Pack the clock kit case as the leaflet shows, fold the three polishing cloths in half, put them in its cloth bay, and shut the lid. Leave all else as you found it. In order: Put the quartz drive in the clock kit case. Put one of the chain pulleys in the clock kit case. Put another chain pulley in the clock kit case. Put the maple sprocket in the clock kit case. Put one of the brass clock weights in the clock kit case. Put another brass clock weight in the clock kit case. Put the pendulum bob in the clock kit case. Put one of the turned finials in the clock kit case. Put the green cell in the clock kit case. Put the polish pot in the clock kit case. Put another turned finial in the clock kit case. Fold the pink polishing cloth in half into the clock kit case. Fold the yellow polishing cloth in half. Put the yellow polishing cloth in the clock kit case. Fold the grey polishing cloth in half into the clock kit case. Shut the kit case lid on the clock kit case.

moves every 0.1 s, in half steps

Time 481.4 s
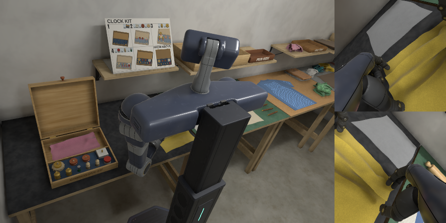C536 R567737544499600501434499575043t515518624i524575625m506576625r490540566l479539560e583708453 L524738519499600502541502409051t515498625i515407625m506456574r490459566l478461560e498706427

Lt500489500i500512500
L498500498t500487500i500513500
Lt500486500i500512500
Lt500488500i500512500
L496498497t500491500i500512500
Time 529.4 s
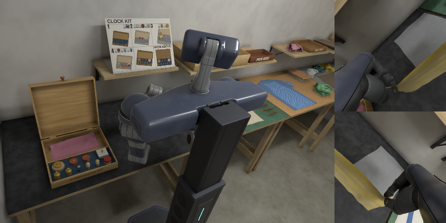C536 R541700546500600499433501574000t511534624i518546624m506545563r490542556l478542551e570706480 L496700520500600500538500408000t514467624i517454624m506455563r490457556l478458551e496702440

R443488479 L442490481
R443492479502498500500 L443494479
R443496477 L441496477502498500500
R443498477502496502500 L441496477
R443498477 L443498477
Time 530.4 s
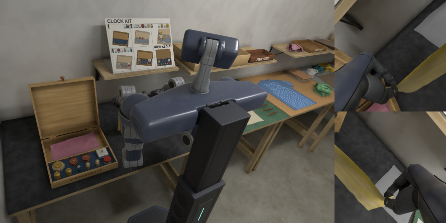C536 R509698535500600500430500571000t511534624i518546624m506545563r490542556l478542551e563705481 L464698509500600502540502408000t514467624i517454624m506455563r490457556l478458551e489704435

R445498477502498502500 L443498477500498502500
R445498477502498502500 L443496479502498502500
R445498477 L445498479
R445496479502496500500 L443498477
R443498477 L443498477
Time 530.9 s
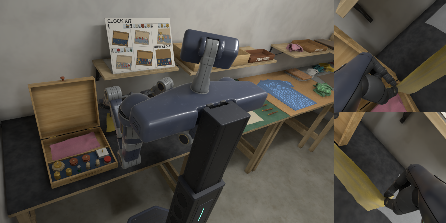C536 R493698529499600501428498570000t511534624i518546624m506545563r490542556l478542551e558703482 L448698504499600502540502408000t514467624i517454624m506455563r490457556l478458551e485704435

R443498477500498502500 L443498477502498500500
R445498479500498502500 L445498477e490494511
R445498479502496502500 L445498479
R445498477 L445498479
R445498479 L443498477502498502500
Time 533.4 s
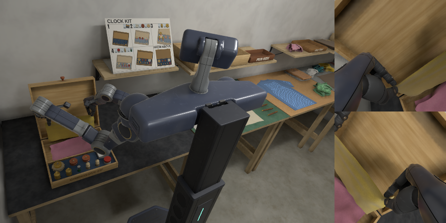C536 R421705507492600506421490560000t511534624i518546624m506545563r490542556l478542551e523678481 L378706481496599509546510412000t514467624i517454624m506455563r490457556l478458551e456692441

hold
R504498501
L502498500
hold
hold
R506498501 L504496501
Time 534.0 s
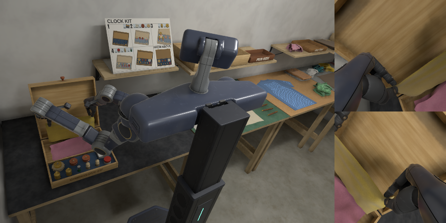C536 R422706507492600506421490560000t511534624i518546624m506545563r490542556l478542551e523678481 L378706481495599509546510412000t514467624i517454624m506455563r490457556l478458551e457693441

R508498501 L506496501
hold
hold
hold
R505502495 L505502495
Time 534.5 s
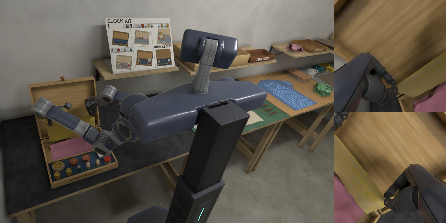C536 R422706507492600506421490561000t511534624i518546624m506545563r490542556l478542551e523679481 L378706481495599509546510412000t514467624i517454624m506455563r490457556l478458551e457693441

R507508491 L507506491
R512514486 L510512485
R515516482 L513514480
R516514478 L516514476
R518514474 L516512474498500500500e511508496
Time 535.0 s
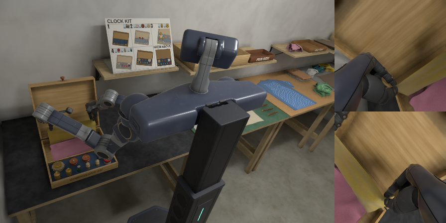C536 R425710502492600506421490561000t511534624i518546624m506545563r490542556l478542551e526682480 L381710476495599509546510412000t514467624i517454624m506455563r490457556l478458551e460696438

R518512472498500498500 L516512474
R518514474 L518512474498500500500
R516514476 L516514474498500500500
R518516474 L516516476
R518514476498500498500 L516516476498500500500
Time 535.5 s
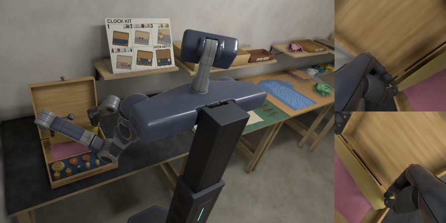C536 R429715495493600505421492561000t511534624i518546624m506545563r490542556l478542551e529687477 L385714469496600508546509412000t514467624i518454624m506455563r490457556l478458551e464699435

R518516476 L516516476
R516518476 L516516476498502498500
R516520478498500498500 L516518478496502497500
R513520480 L513520480
R513522480498500498500 L513522480498500500500
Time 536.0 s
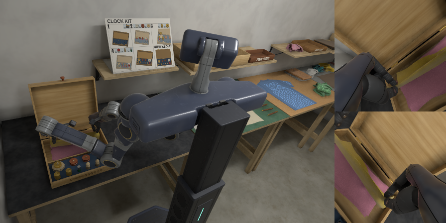C536 R432720490495600503421494561000t511534624i518546624m506545563r490542556l478542551e532690475 L388720463497600505546506411000t514467624i517454624m506455563r490457556l478458551e468701432

R515524480498500498500 L513522480496500499500
R515522482498500498500 L513524482
R513524484496500497500 L511524483496500497500
R510528485497498495500 L510526485
R510528489 L510528487496500497500
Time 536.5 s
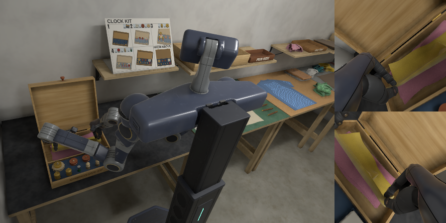C536 R435727485498600501421498561000t511534624i518546624m506545563r490542556l478542551e535692473 L391727459499600502546503411000t514467624i517454624m506455563r490457556l478458551e471703429

R508528489498500498500 L508528489
R507530491498500498500 L507528491496500499500
R507530493498500498500 L505530493
R507526495 L505526497
R504522499 L505520497
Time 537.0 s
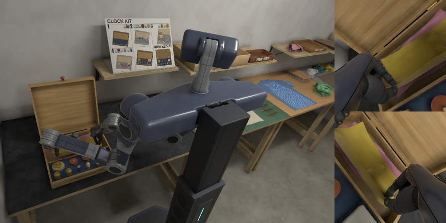C536 R436735483500600500421500561000t511534624i518546624m506545563r490542556l478542551e536693472 L392735457500600500546500411000t514467624i517454624m506455563r490457556l478458551e474705427

R502516500 L502514498
R502510500 L502510498
L502504498
R504500499
hold
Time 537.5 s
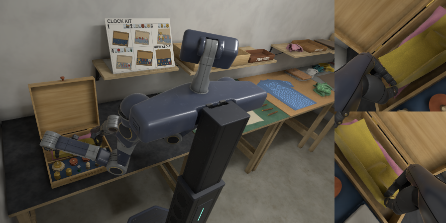C536 R436738483500600500421500561000t511534624i518546624m506545563r490542556l478542551e536694472 L392737457500600500546500411000t514467624i517454624m506455563r490457556l478458551e475705426

hold
R501490504 L500492502
R499482508 L497484506
R496474512500500502500 L492474511502500500500
R496468516502500502500 L492466513
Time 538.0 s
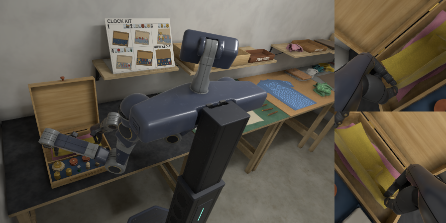C536 R435734485499600500421499561000t511534624i518546624m506545563r490542556l478542551e536693473 L391733459500600501546501411000t514467624i518454624m506455563r490457556l478458551e473704427

R495464517 L490464515502500502500
R495464519502500502500 L489462517
R493464521 L489464519502500502500
R492466523502500502500 L489464521504500503500
R490466523502500502500 L488466522
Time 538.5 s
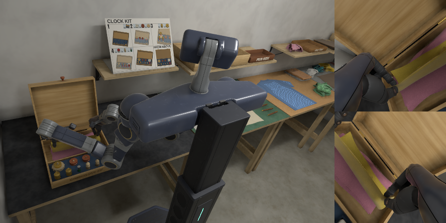C536 R432724491497600501421497561000t510534624i518546624m506545563r490542556l478542551e533690475 L388724464498600503546504411000t514467624i518454624m506455563r490457556l478458551e469702431

R490466523502500502500 L488466522502500502500
R490466525502500502500 L487466520504500503500
R490466525504500503500 L489464521
R490466523504500503500 L488464522
R490466523 L488466522502500502500
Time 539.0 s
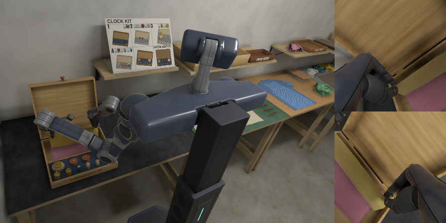C536 R429715497495600504421494561000t510534624i518546624m506545563r490542556l478542551e529686477 L384715471497600505546506411000t514467624i518454624m506455563r490457556l478458551e463699435

R490468525502500502500 L488468522504500503500
R490468527 L486468524
R490470527501500504500 L486470524504500503500
R488470528503500505500 L486470526
R488472528 L486470526504500503500e480478523
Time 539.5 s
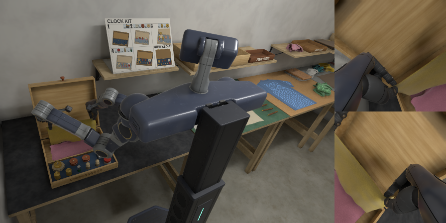C536 R424707504493600505421491561000t510534624i518546624m506545563r490542556l478542551e525682480 L380707478496600508546509412000t514467624i518454624m506455563r490457556l478458551e458695439

R488472526502500502500 L486472524
R493488521502500502500 L491488519
R498504516 L494502513
R501512508 L497512506
R502510502 L500510502
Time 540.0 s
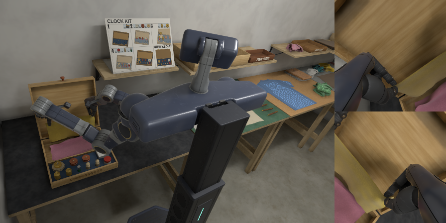C536 R422707508492600506421490561000t510534624i518546624m506545563r490542556l478542551e523679482 L377707482495600509546510412000t514467624i518454624m506455563r490457556l478458551e456692442

R504508501 L502506498
R504502501 L502502498
R504500501
hold
hold
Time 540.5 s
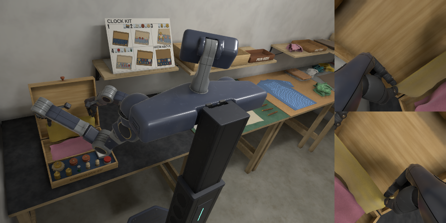C536 R422707508492599506421490561000t510534624i518546624m506545563r490542556l478542551e523679482 L377707482495599509546510412000t514467624i518454624m506455563r490457556l478458551e457692442

hold
R504506499 L503506496
R507512495 L505512493
R509518491 L508518489
R512522488 L508520487
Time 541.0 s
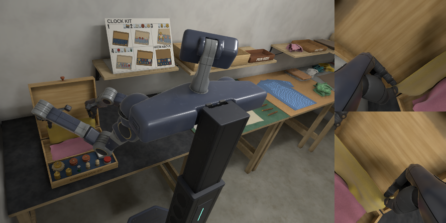C536 R423710507492599506421490561000t510534624i518546624m506545563r490542556l478542551e524680481 L378710481495599509546510412000t514467624i518454624m506455563r490457556l478458551e458693441

R515522484498500498500 L511522483
R515522482 L514522478498500500500
R515522480498500498500 L514522478496500499500
R515522480498500498500 L514522478496500497500
R515522480498500498500 L514520478
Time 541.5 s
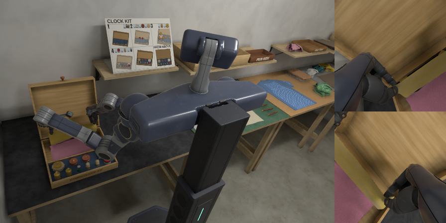C536 R426716502494600504421492561000t510534624i518546624m506545563r490542556l478542551e527684479 L381716476496600507546508412000t514467624i518454624m506455563r490457556l478458551e461697438

R516522478498498498500 L514522478498500500500
R516522478498498498500 L514522478496500499500
R516524478498500498500 L514522478
R515522480498500498500 L514522478498500500500
R515522480498500498500 L514522478496500499500
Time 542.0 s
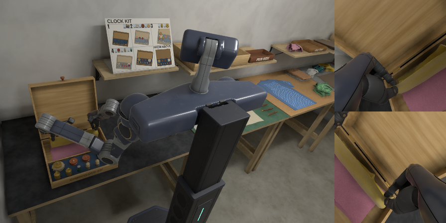C536 R429722497496600503421495561000t510534624i518546624m506545563r490542556l478542551e530687477 L384723470497600505546505412000t514467624i518454624m506455563r490457556l478458551e465700435

R515522480498500498500 L514520478496500497500
R515522480498500498500 L514520478
R516522478498500498500 L514522478498500500500
R516522478498500498500 L514522478496500499500
R515522480498498498500 L514522478
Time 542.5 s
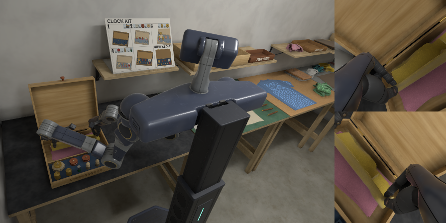C536 R432728491498600501421498561000t510534624i518546624m506545563r490542556l478542551e532690475 L387728465499600502546502411000t514467624i518454624m506455563r490457556l478458551e469702431

R515522480498498498500 L514522478498500500500
R515522480498500498500 L513522480498500500500
R515522480498500498500 L513520480496500497500
R515522480497500495500 L514520478494500497500
R515522480497500495500 L513520480494500497500
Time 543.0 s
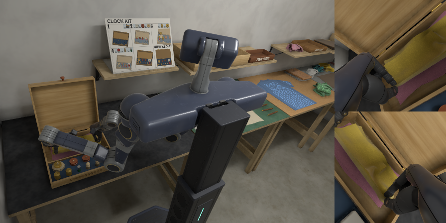C536 R435734486501600499421501561000t510534624i518546624m506545563r490542556l478542551e534692473 L390734459501600499547499411000t514467624i518454624m506455563r490457556l478458551e472704428

R513520482497500495500 L511520481494500499500
R512516486497500495500 L509516483496500499500
R510512489 L508510487496500499500
R509510491498500498500 L505508491
L505504495
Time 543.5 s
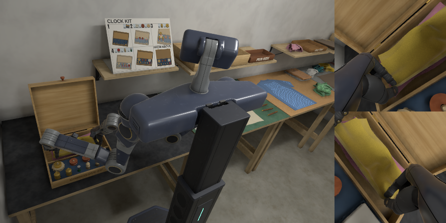C536 R437738483503600497421505561000t510534624i518546624m506545563r490542556l478542551e535693472 L392738456502600496547495412000t514467624i518454624m506455563r490457556l478458551e474705427

hold
hold
hold
Rt505511497i501493497m500500501 L502500498500502498500t501489497i501508497m500500501r500500501l500500501
Rt505505498i500503500m500499505r500500502l500500502 Lt501495499i500498500m500501505r500501502
Rt505498500i498514502m500499509r500498507l501497505 L500498498t501501500i498486502m500501509r500501505l500501504
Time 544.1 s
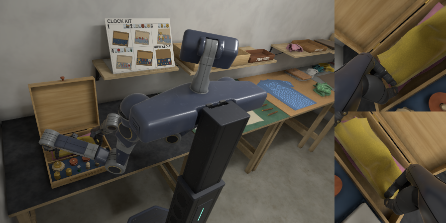C536 R437738483504600497421505561000t511533624i518546624m506544566r490542557l478542552e535693472 L392738456503600496546495411000t515468625i517453624m506456566r490457557l478458552e474704427

Rt505496500i497521503m500501508r500498509l501497507 Lt501502500i497479503m500499508r500502505l501502505
Rt504495500i497521501m500500506l501498506 Lt501503500i497477502m500500506
Rt501497500i499509499m500500502r500500504 Li498485500m500500504r500500502
Rt500499500i500501499m500499501l500500502 Lt500501500i500496498r500500502l500500502
Rm500499501 Li500502498r500500502
